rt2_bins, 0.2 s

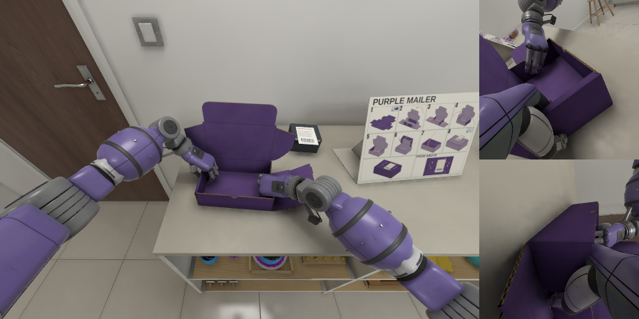R 533 -101 20, 73 -4 -68, 3 100 -3, 0, tips 16 38 124, 20 51 126, 3 50 125, -12 49 121. L 550 128 20, 1 5 -100, 13 99 5, 4, tips 15 -40 121, 20 -59 123, 4 -60 122, -12 -60 120. Base. Head 0 46. Camera 163 1 523, 70 0 -72, 0 -100 0

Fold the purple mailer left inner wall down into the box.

0 128 128 128 128 128 128 255 128 128 128 128 128 128 128 128 128 128 128 128 128 130 128 114 129 128 255 128 128 129 128 128 128 128 130 128 128 129 128 128 128 128 128 128
